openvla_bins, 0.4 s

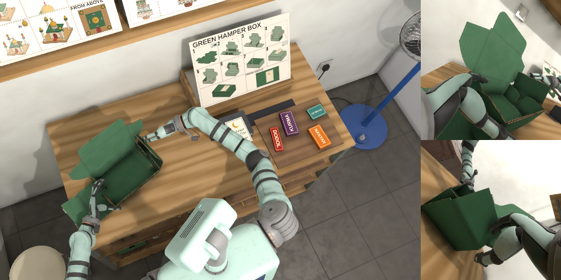R -229 -11 1620, -70 22 69, -63 28 -73, 52, tips 13 7 104, 18 72 106, 4 71 105. L -374 204 1567, 77 -43 46, 56 81 -17, 81, tips 13 25 95, 19 -99 99, 10 -105 96. Base. Camera 1604, 6 -39 -92

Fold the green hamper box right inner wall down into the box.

105 147 117 154 114 147 166 128 128 128 128 128 128 128 128 128 128 128 128 128 128 128 255 128 128 128 128 128 128 128 128 128 128 128 128
